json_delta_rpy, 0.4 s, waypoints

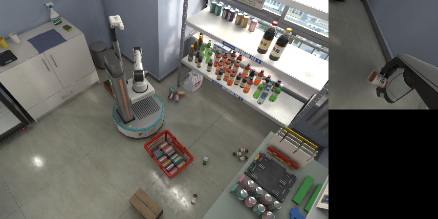R 334 497 144, 2 -15 -99, 61 79 -11, 36, tips 21 38 176, 34 95 178, 8 95 177, -15 61 79, -31 59 72. Base. Camera -553 -1453 2333, 32 50 -81, 85 -53 1

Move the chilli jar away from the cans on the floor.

{"arm": {"position": {"x": 0.4, "y": -0.5, "z": -56.4}, "rotation": {"roll": 0.4, "pitch": -0.2, "yaw": -0.1}, "grip": 0.15, "thumb": {"thumb_x": 3.0, "thumb_y": 28.3, "thumb_z": -8.1}, "index": {"index_x": -2.0, "index_y": -15.4, "index_z": -4.1}, "middle": {"middle_x": -0.1, "middle_y": -14.4, "middle_z": -4.8}, "ring": {"ring_x": 0.0, "ring_y": 0.0, "ring_z": -0.1}, "little": {"little_x": 1.0, "little_y": -0.5, "little_z": 0.4}}, "base": {"forward": 0.0, "left": 0.1, "turn_left": 0.0}}
